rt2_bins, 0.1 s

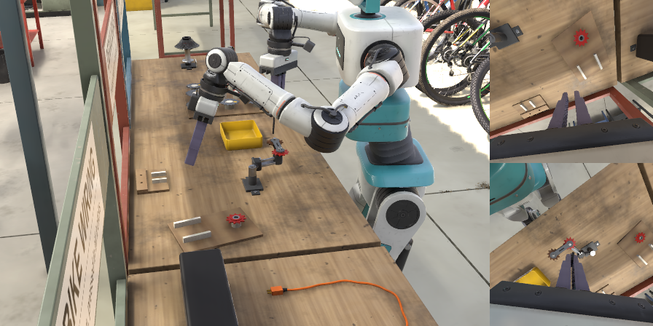R 332 141 199, 6 4 -100, 52 85 6, 4. L 548 382 164, 33 10 -94, 0 99 10, 16. Base. Camera 346 1775 799, 4 -91 -42, -100 -4 -2

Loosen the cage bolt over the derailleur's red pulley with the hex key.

0 125 131 121 126 131 112 254 128 128 128 128 128 128 223 128 128 128
